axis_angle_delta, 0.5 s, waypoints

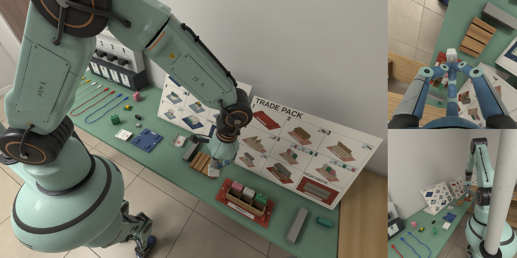R 264 -400 1002, -2 5 -100, 99 -10 -3, 0, tips 0 -8 147, 7 4 147, -7 4 146. Base. Camera -69 -494 1537, 59 34 -73, 52 -86 2

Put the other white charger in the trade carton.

position: -0.6 -9.6 -2.3; rotation: -0.01 0.02 -1.00 23.1; thumb: 0.0 0.4 -0.2; index: -0.6 -0.4 -0.3; middle: 0.4 -0.2 -0.2
base: 0.0 0.0 0.0
